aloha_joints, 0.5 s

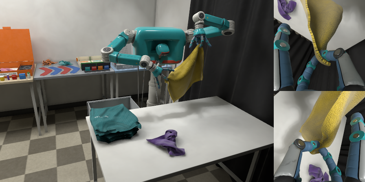R joints 56 47 -65 107 95 -41 50, 417 -28 1128, 2 78 -62, 99 6 10, 1, tips 0 -8 120, 80 0 120, 0 6 119, -83 0 119. L joints 91 69 -50 130 99 -102 84, 370 221 1358, 35 3 -94, -93 -3 -35, 0, tips 0 7 119, 76 0 122, 0 -7 120, -83 0 119. Torso joints 655. Base. Camera 1773 -472 1615, -91 15 -39, 15 99 3
[1.590, 1.201, -0.879, 2.263, 1.727, -1.779, 1.463, 0.00, 0.000, 0.007, 0.119, 0.076, 0.000, 0.122, 0.000, -0.007, 0.120, -0.083, 0.000, 0.119, 0.982, 0.827, -1.127, 1.873, 1.660, -0.722, 0.874, 0.01, 0.000, -0.008, 0.120, 0.080, 0.000, 0.120, 0.000, 0.006, 0.119, -0.083, 0.000, 0.119, 0.655, 0.000, 0.000, 0.000]

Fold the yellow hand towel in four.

[1.788, 1.034, -0.989, 2.159, 1.660, -1.770, 1.497, 0.00, 0.000, -0.008, 0.109, 0.076, 0.000, 0.122, 0.000, 0.018, 0.100, -0.085, 0.000, 0.117, 0.715, 0.738, -0.951, 1.737, 1.960, -0.676, 0.422, 0.00, 0.000, 0.009, 0.107, 0.079, 0.000, 0.121, 0.000, -0.017, 0.101, -0.085, 0.000, 0.117, 0.656, 0.000, 0.000, 0.000]
